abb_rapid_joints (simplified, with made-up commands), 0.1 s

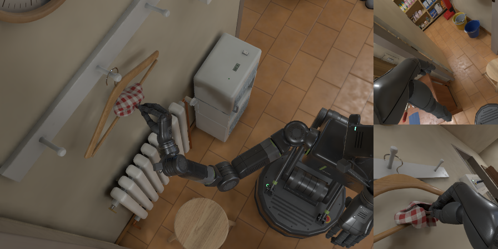R joints 82 28 23 74 61 58 -83, 351 -710 1336, -12 -99 8, -75 14 64, 0, tips 13 45 124, 21 50 126, 4 48 126, -12 47 121, -28 49 109. L joints 169 -9 -103 28 126 -115 41, 360 -27 1393, -9 0 -100, -100 0 9, 96, tips 15 12 123, 21 -106 124, 4 -106 125, -13 -107 122, -28 -104 102. Torso joints 192. Camera 661 -285 2447, -28 -22 -93, -52 85 -5
T_ROB_R: MoveAbsJ [82.4,27.9,23.1,74.4,61.2,57.6,-83.0], v10, fine, tool0;
T_ROB_R: g_MoveTo 0.0;
T_ROB_R: Set_thumb [12.9,45.2,124.4];
T_ROB_R: Set_index [20.9,50.1,125.6];
T_ROB_R: Set_middle [3.5,47.9,125.6];
T_ROB_R: Set_ring [-12.3,46.9,121.2];
T_ROB_R: Set_little [-27.5,48.9,109.2];
T_ROB_L: MoveAbsJ [169.5,-8.6,-102.7,28.3,125.6,-114.9,40.7], v10, fine, tool0;
T_ROB_L: g_MoveTo 96.0;
T_ROB_L: Set_thumb [15.0,12.0,123.1];
T_ROB_L: Set_index [21.1,-105.6,124.2];
T_ROB_L: Set_middle [4.0,-106.2,125.3];
T_ROB_L: Set_ring [-12.6,-106.9,121.5];
T_ROB_L: Set_little [-28.2,-104.4,102.2];
Set_torso [191.8];

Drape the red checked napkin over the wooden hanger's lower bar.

T_ROB_R: MoveAbsJ [82.7,26.7,24.6,77.6,63.2,51.2,-91.8], v150, fine, tool0;
T_ROB_R: g_MoveTo 0.5;
T_ROB_R: Set_thumb [18.9,74.5,110.4];
T_ROB_R: Set_index [19.0,32.8,117.5];
T_ROB_R: Set_middle [4.9,39.1,120.8];
T_ROB_R: Set_ring [-12.2,46.7,121.1];
T_ROB_R: Set_little [-27.7,49.6,109.2];
T_ROB_L: MoveAbsJ [169.4,-8.5,-102.6,28.7,125.6,-114.7,40.9], v20, fine, tool0;
